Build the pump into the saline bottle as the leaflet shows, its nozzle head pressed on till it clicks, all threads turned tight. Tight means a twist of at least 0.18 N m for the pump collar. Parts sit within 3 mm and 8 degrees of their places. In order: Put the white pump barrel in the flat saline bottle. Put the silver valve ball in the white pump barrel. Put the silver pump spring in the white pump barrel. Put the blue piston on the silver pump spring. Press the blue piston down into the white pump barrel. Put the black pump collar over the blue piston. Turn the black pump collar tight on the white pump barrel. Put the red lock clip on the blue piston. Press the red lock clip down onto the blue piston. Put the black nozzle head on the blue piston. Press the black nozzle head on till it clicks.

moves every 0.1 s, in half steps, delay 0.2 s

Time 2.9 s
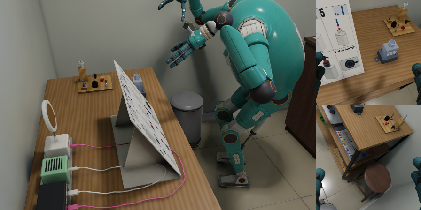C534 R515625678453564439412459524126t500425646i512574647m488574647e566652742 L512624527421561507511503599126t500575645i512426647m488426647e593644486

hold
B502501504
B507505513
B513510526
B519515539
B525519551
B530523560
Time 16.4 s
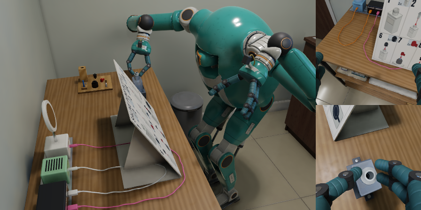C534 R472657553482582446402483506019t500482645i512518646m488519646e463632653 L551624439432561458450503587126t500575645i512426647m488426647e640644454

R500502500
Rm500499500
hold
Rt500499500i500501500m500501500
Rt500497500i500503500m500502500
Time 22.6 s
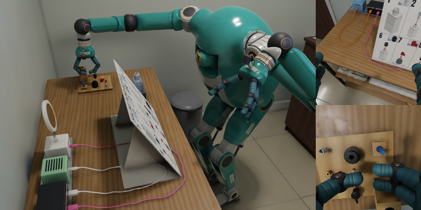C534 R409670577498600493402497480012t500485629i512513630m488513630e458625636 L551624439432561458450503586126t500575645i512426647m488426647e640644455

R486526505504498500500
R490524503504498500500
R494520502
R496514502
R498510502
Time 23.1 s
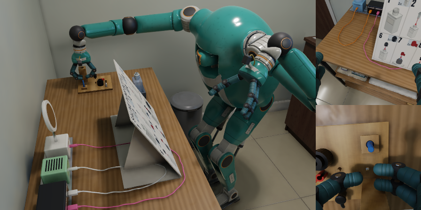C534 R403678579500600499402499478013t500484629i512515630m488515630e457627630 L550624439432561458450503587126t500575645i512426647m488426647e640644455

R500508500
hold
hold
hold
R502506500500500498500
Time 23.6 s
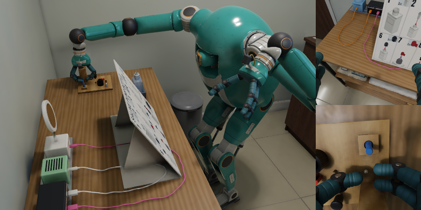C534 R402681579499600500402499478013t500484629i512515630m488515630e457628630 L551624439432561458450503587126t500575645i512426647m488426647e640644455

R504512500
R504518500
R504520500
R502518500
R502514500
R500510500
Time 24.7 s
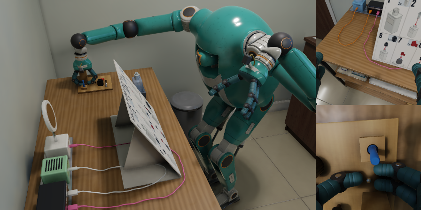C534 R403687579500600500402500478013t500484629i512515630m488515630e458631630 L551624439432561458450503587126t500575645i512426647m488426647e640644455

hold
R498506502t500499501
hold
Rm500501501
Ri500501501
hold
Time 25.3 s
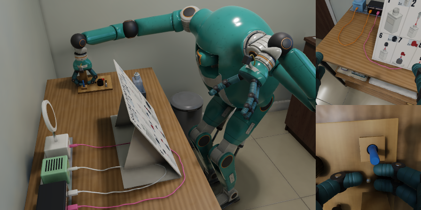C534 R403687579500600500402500478013t500484629i512515630m488515630e458631630 L551624439432561458450503586126t500575645i512426647m488426647e640644455

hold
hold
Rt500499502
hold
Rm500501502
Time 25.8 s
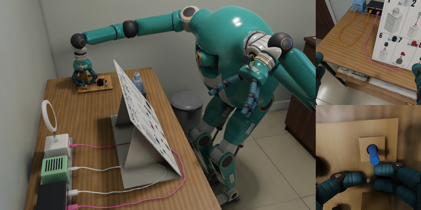C534 R403687579500600500402500478013t500484629i512515630m488515630e458631630 L551624439432561458450503586126t500575645i512426647m488426647e640644455

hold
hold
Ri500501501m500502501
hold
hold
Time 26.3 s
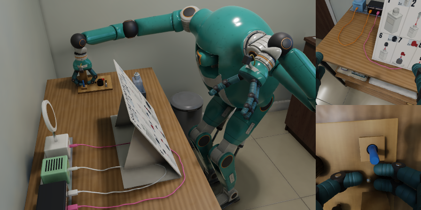C534 R403687579500600500402500478014t500484630i512515631m488514631e458631630 L551624439432561458450503586126t500575645i512426647m488426647e640644455

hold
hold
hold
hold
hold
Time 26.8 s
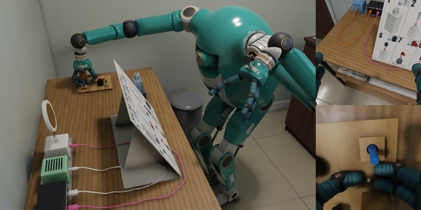C534 R403687579500600500402500478014t500484630i512515631m488515631e458631630 L551624439432561458450503587126t500575645i512426647m488426647e640644455

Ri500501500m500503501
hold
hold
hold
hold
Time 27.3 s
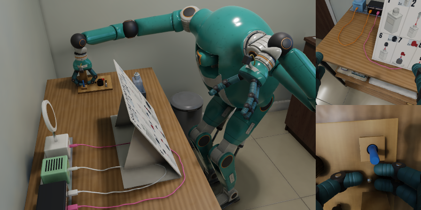C534 R403687579500600500402500478014t500484630i512515631m488515631e458631630 L551624439432561458450503587126t500575645i512426647m488426647e640644455

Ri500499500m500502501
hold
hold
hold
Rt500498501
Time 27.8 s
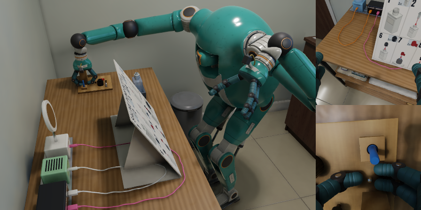C534 R403687579500600500402500478014t500484629i512515631m488515631e458631630 L551624439432561458450503586126t500575645i512426647m488426647e640644455

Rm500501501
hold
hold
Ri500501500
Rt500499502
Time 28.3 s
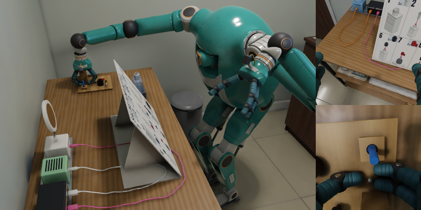C534 R403687579500600500402500478014t500484629i512514631m488515630e458631630 L551624439432561458450503586126t500575645i512426647m488426647e640644455

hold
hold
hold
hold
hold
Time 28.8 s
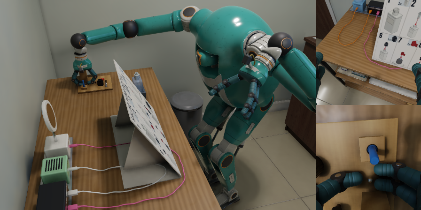C534 R403687579500600500402500478014t500484629i512515631m488515631e458631630 L551624439432561458450503587126t500575645i512426647m488426647e640644455

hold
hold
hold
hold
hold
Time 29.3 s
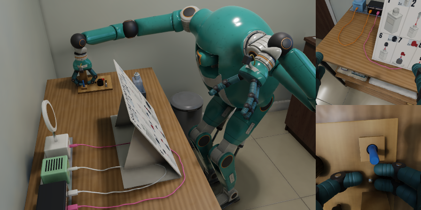C534 R403687579500600500402500478014t500484630i512515631m488515631e458631630 L551624439432561458450503587126t500575645i512426647m488426647e640644455

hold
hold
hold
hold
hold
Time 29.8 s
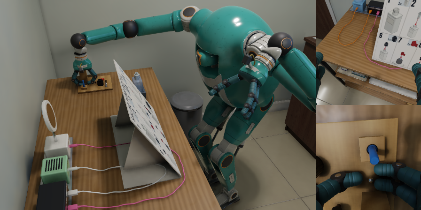C534 R403687579500600500402500478014t500484630i512515631m488515631e458631630 L551624439432561458450503587126t500575645i512426647m488426647e640644455

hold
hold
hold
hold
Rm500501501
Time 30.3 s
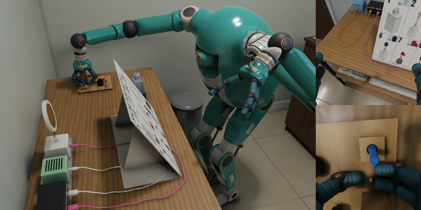C534 R403687579500600500402500478014t500484630i512515631m488515631e458631630 L551624439432561458450503586126t500575645i512426647m488426647e640644455

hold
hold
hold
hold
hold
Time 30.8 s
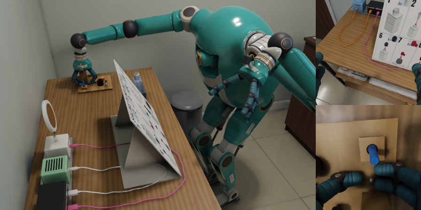C534 R403687579500600500402500478014t500484630i512515631m488515631e458631630 L551624439432561458450503587126t500575645i512426647m488426647e640644455

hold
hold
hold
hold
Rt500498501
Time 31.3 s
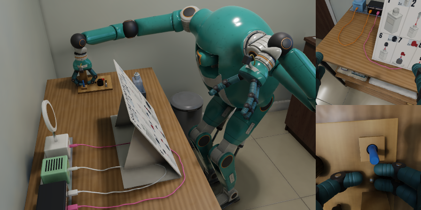C534 R403687579500600500402500478014t500484630i512515631m488515631e458631630 L551624439432561458450503587126t500575645i512426647m488426647e640644455

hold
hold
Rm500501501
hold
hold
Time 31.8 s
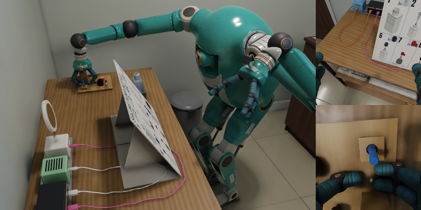C534 R403687579500600500402500478014t500484629i512515630m488515631e458631630 L551624439432561458450503586126t500575645i512426647m488426647e640644455

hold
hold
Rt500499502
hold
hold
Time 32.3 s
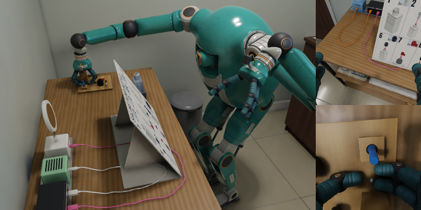C534 R403687579500600500402500478014t500483629i512515630m488515631e458631630 L551624439432561458450503586126t500575645i512426647m488426647e640644455

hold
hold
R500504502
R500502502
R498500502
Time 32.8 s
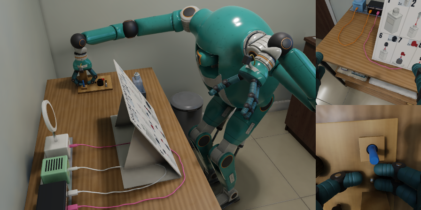C534 R403687579500600500402500478014t500484630i512515631m488515631e458631630 L551624439432561458450503587126t500575645i512426647m488426647e640644455

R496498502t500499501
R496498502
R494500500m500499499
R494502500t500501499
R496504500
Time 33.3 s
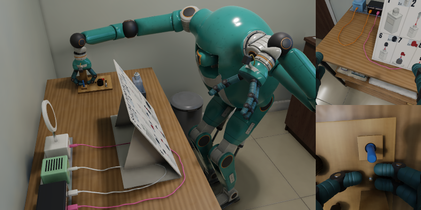C534 R402686580500600500402500478015t500483631i512515631m488516631e458631630 L550624439432561458450503587126t500575645i512426647m488426647e640644455

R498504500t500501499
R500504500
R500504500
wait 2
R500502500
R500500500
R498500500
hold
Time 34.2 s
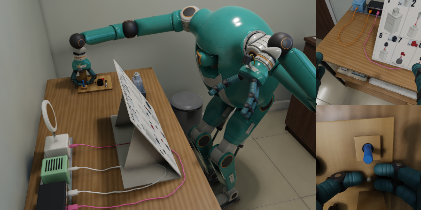C534 R402687580500600500402500478014t500484629i512515631m488515630e458631629 L551624439432561458450503587126t500575645i512426647m488426647e640644455

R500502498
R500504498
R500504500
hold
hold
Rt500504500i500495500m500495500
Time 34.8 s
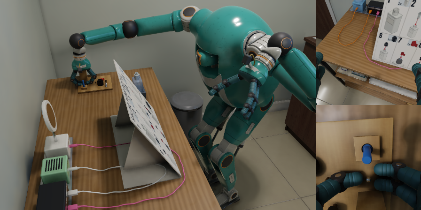C534 R402687580500600500402500478014t500484629i512515630m488515630e458631629 L551624439432561458450503587126t500575645i512426647m488426647e640644455

hold
Rt500504500
Rt500504500i500495500m500495500
Ri500495500m500495500
Rt500503500i500495500
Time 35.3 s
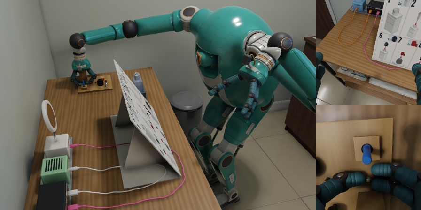C534 R402687579500600500402500478007t500487629i512512631m488511630e458631629 L551624439432561458450503586126t500575645i512426647m488426647e640644455

Rt500504500i500495500m500495500
hold
Rt500499500i500500499m500499500
Rt500499499
hold
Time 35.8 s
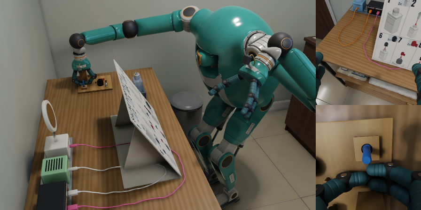C534 R402687579500600500402500478000t500491630i512505631m488507631e458631629 L551624439432561458450503587126t500575645i512426647m488426647e640644455

Rt500501499i500499500m500499499
Rm500499500
hold
Rt500501500
hold
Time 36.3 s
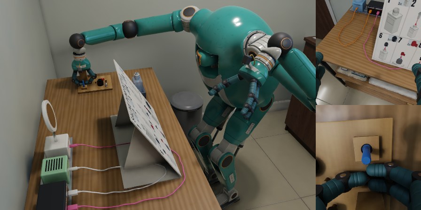C534 R401687579500600500402500478000t500490629i512505630m488507630e458631629 L551624439432561458450503586126t500575645i512426647m488426647e640644455

hold
hold
R500502500
R500500500
R500498500
R500496500
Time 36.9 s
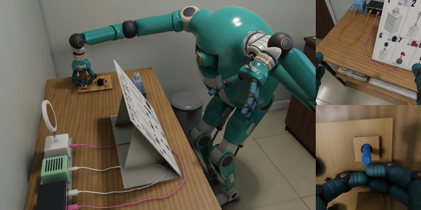C534 R402687579500600500402500478000t500490629i512505630m488507630e458631628 L551624439432561458450503587126t500575645i512426647m488426647e640644455

R500490500
R500486500
R500488500
R500492500
R500494500
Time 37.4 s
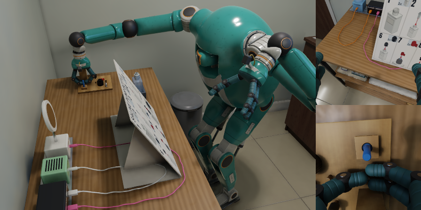C534 R402685579500600500402500478000t500490629i512505630m488507631e458630629 L551624439432561458450503586126t500575645i512426647m488426647e640644455

hold
hold
hold
R502490500500502500500
R504476500500504500500e498484508
R512456495500512500500
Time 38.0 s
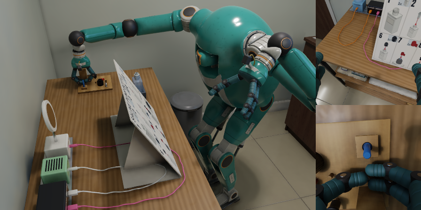C534 R402684579500600500402500478000t500490629i512505630m488507631e457630629 L551624439432561458450503587126t500575645i512426647m488426647e640644455

R523438489500520500500
R539422484500524500500
R553418481500530500500
R565420475500532500500e501462518
R574426470498534498500e501444518
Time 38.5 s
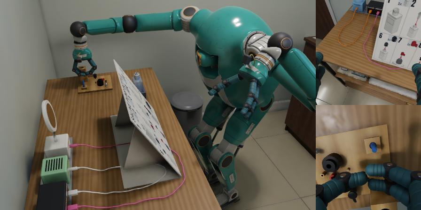C534 R407670577500600500400500491000t500490629i512505630m488506631e457624631 L550624439432561458450503587126t500575645i512426647m488426647e640644454

R580434468498534498500e501438512
R584440466500534498500e504444506
R588446464500534498500e504448500
R590454465500534496500e502462492
R594460463498534498500e503464488
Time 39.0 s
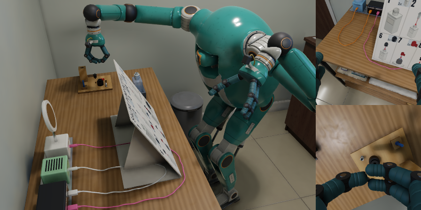C534 R427650569499600500403499523000t500490629i512505630m488506631e457610635 L551624439432561458450503586126t500575645i512426647m488426647e640644454

R594468461498534498500e505458486
R596482461500534498500
R594500461500534498500
R584526466500532498500
R572544472500532498500
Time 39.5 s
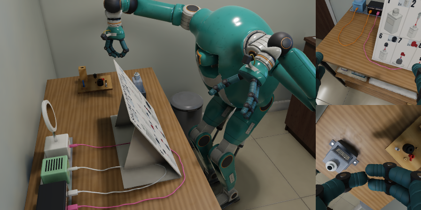C534 R450641560499600500413499550000t500490629i512505630m488506631e458600632 L551624439432561458450503586126t500575645i512426647m488426647e640644455

R551558479498528498500
R531556488498520498500
R512542495500512500500m500498499
R504526498500506500500
hold
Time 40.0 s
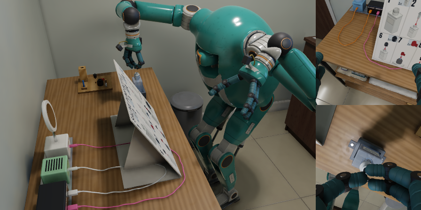C534 R470652552500600500431500573000t500490629i512505630m488506631e457604625 L551624439432561458450503586126t500575645i512426647m488426647e640644455

R500502500
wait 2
R498502500
hold
R496504500
R496506500
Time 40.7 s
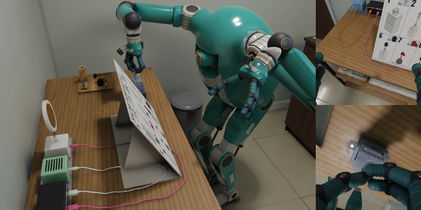C534 R471656552500600500433500574000t500490629i512505630m488506631e457606625 L551624439432561458450503587126t500575645i512426647m488426647e640644455

R498506500
hold
R500502500
hold
hold
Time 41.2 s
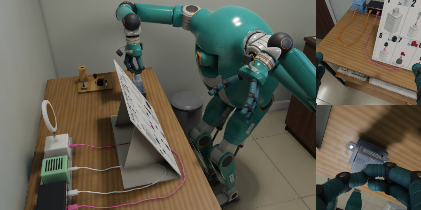C534 R470657552500600500433500574000t500490629i512505630m488506631e457607625 L550624439432561458450503587126t500575645i512426647m488426647e640644455

hold
Rm500499499
Rt500500501m500499500
Rt500498500i500502500m500502500
Rt500497500i500503500m500503500
Rt500495499i500505500m500505500
Rt500493500i500510501m500509500
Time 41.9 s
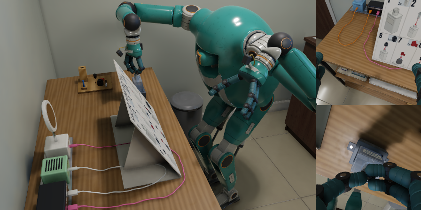C534 R470657552500600500433500574000t500490630i512505630m488507631e457607625 L551624439432561458450503587126t500575645i512426647m488426647e640644455

Rt500495500
Rm500505500
hold
hold
hold
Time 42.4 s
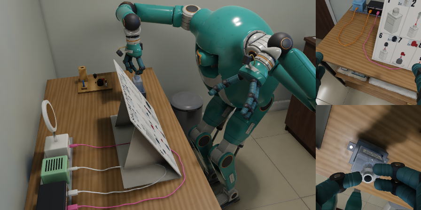C534 R470657552500600500433500574015t500483629i512515631m488515631e457607625 L551624439432561458450503587126t500575645i512426647m488426647e640644455

hold
R500496500
R500488500
R500476500
R500466500
R500466500
R500472500
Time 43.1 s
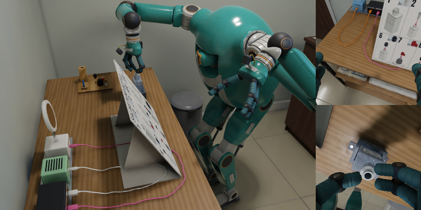C534 R470654552500600500433500574016t500482629i512516631m488516631e457605625 L550624439432561458450503587126t500575645i512426647m488426647e640644455

R500484500
R500494500
hold
hold
Rt500498502i500503502m500503502
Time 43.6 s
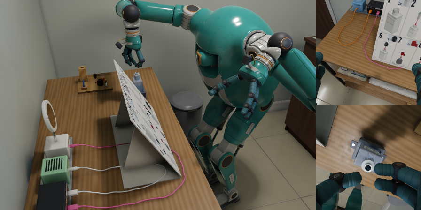C534 R470648552500600500433500574016t500482629i512516631m488516631e457603625 L550624439432561458450503587126t500575645i512426647m488426647e640644455

Rt500486512i500514511m500514511
Rt500466518i500536517m500536517
Rt500451514i500548514m500548514
Rt500456506i500544506m500544506
Rt500472499
Rt500487498i500513498m500513498
hold
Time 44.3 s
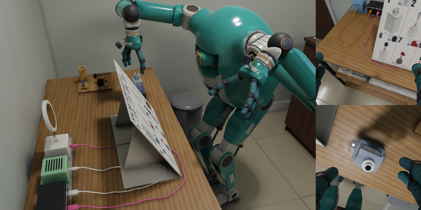C534 R470648552500600500433500574092t500445648i512554649m488554649e457603625 L551624439432561458450503587126t500575645i512426647m488426647e640644455

hold
R496500502500500502500t500508500i500492500m500492500
R492500506t500512500i500489500m500489500
R490500507500500504500i500489499m500489499
R488502507498500506500t500509499i500490499m500490499
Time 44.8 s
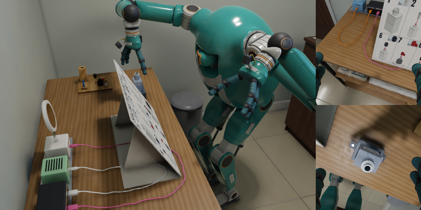C534 R470648552499600500433500574126t500426646i512572647m488572647e457603625 L551624439432561458450503587126t500575645i512426647m488426647e640644455

R482504509498500506500t500507499i500490499m500489499
R475506513498498508500t500506499i500488500m500488500e503492518
R473506515497498510500t500506499i500487500m500487500e503494522
R473506517497500512500t500507500i500487500m500487500
R471510517497500512500t500508500i500488500m500488500
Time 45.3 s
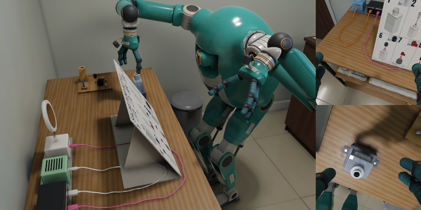C534 R464649555493600498433497574092t500442645i512552646m488552646e458602629 L550624439432561459450503587126t500575645i512426647m488426647e640644455

R469512518497498512500t500508500i500488500m500488500
R467514518499498512500t500509500i500488500m500488500
R467514518497500514500t500509500i500488500m500488500
R467516518497498514500t500509500i500494500m500494500
R467518520497498514500t500511500i500495500m500495500
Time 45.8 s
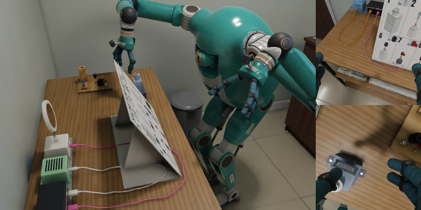C534 R456652559483598496433491573067t500452645i512536646m488536646e458603635 L550624439432561458450503587126t500575645i512426647m488426647e640644454

R467518518497500514500t500512500i500496500m500496500
R469518518497498512500t500512500m500497500
R469520518497498512500t500504499i500496499m500496499
R469520518497500514500t500514496i500487497m500487497
R469522518497500514500t500503500i500498500m500498500
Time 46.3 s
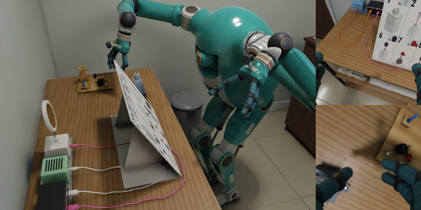C534 R447656564471595493433485573042t500468645i512527646m488527646e460605643 L551624439432561458450503587126t500575645i512426647m488426647e640644454

R469522516497498514500t500512498i500493499m500493499
R471524517499498514500t500496502i500506502m500506502
R473524515499498512500
R477524513497500512500i500506501m500506501
R479524513497500512500
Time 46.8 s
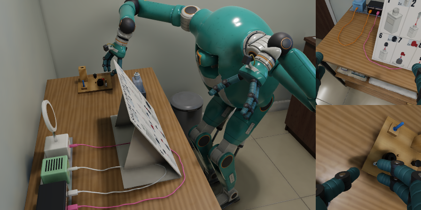C534 R438663570458590491435477572027t500477644i512522646m488522646e461607649 L551624439432561458450503587126t500575645i512426647m488426647e640644454

R481522511497498510500e505504514
R484522509497498510500e505502512
R488516505498500508500
R492514506500500506500
R496514504500500504500
